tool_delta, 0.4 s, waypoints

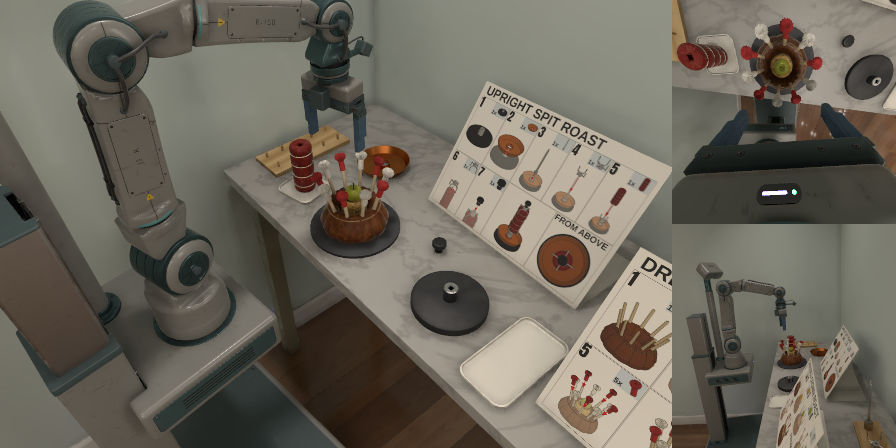R -34 516 834, 0 100 -1, 77 -1 -64, 105. Base. Camera 786, -4 67 75, 100 7 0

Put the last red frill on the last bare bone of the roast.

done
